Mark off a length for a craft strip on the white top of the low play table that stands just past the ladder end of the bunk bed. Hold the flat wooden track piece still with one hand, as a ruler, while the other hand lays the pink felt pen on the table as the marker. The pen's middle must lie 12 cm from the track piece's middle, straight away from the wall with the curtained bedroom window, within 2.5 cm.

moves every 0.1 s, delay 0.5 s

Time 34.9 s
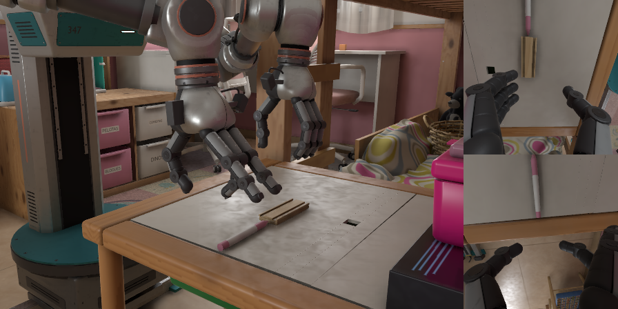C514 R491550396507600494579491440057t500462636i523600631m500537637r477602629e404471404 L524545450491599496423496564076t500547645i523455647m500454647r477454647e498507529

hold
hold
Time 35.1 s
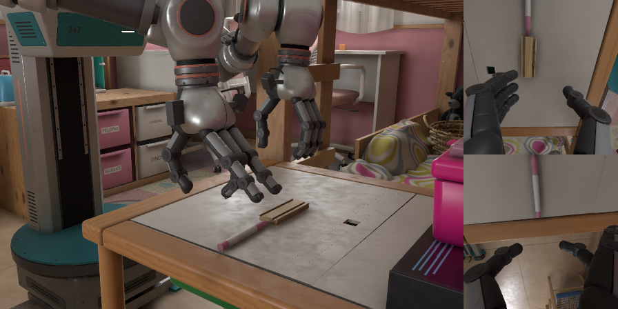C514 R491550396507600494579491440057t500462636i523600631m500537637r477602629e404471404 L524545450491599496423496564076t500547645i523455647m500454647r477454647e498507529

done
